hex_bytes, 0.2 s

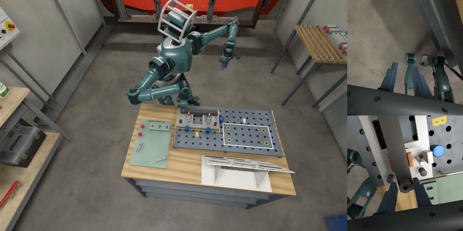R 45 927 710, 0 100 0, -11 0 -99, 32. L 384 887 1087, 0 100 0, -76 0 -64, 30. Base. Camera 1915, -2 82 57, 100 3 0

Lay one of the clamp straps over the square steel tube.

7C08367018028017CAB5A800800800800800800BAE800800800
